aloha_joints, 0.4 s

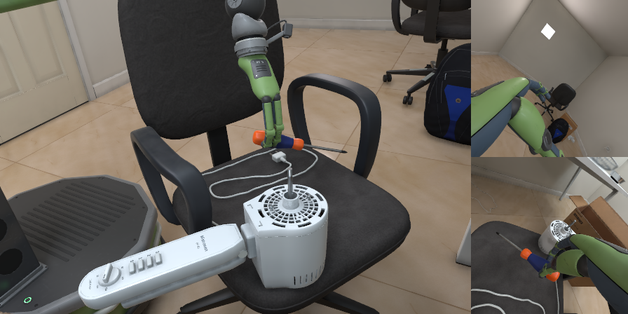R joints 35 65 -40 111 -136 6 -134, 199 -644 621, 9 17 -98, -72 -67 -18, 20, tips 27 49 145, 24 87 145, 6 82 146. L joints -21 51 1 139 -4 -83 56, 533 -87 1014, 38 -88 -27, -92 -36 -12, 118, tips 15 27 141, 23 -110 144, 6 -110 144. Torso joints 524. Camera -432 -980 987, 72 47 -52, 50 -86 -10
[-0.358, 0.894, 0.010, 2.429, -0.073, -1.444, 0.969, 1.00, 0.015, 0.027, 0.141, 0.023, -0.110, 0.144, 0.006, -0.110, 0.144, 0.608, 1.131, -0.696, 1.941, -2.379, 0.098, -2.340, 0.17, 0.027, 0.049, 0.145, 0.024, 0.087, 0.145, 0.006, 0.082, 0.146, 0.524]

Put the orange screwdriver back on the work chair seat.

[-0.357, 0.901, 0.009, 2.426, -0.075, -1.448, 0.969, 1.00, 0.015, 0.027, 0.141, 0.023, -0.110, 0.144, 0.006, -0.110, 0.144, 0.756, 1.334, -0.470, 1.915, -2.633, 0.738, -2.270, 0.05, 0.028, 0.089, 0.131, 0.023, 0.063, 0.142, 0.006, 0.066, 0.142, 0.526]
